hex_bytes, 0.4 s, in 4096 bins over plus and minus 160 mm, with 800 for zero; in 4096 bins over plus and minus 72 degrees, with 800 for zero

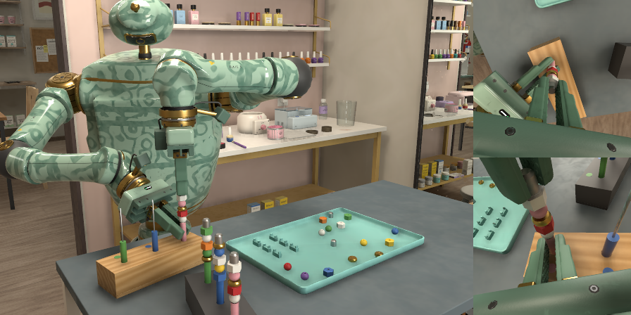R -113 342 830, 73 50 -46, -53 0 -85, 10. L -107 253 826, 0 100 1, 15 1 -99, 11. Base. Camera 410, 0 23 97, 100 1 0

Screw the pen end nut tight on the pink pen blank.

800800800800800800EC07F88038018037FFD4BFFF800800800
